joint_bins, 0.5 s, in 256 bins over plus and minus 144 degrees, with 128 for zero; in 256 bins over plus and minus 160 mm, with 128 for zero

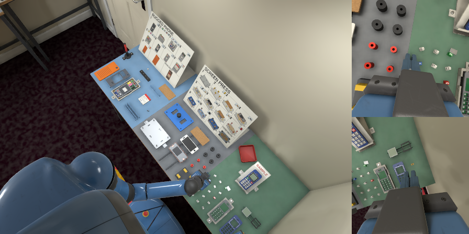R joints 13 -13 133 1 -93 -2, 443 -291 149, 42 -9 -91, -20 -98 0, 6. L joints -32 -3 96 -22 -61 38, 522 42 18, 60 1 -80, 2 -100 0, 4. Torso joints 747. Base. Camera 233 -38 1407, 25 31 -92, 79 -62 0

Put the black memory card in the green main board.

128 128 128 128 128 128 22 125 124 132 126 127 131 20 128 128 128 128
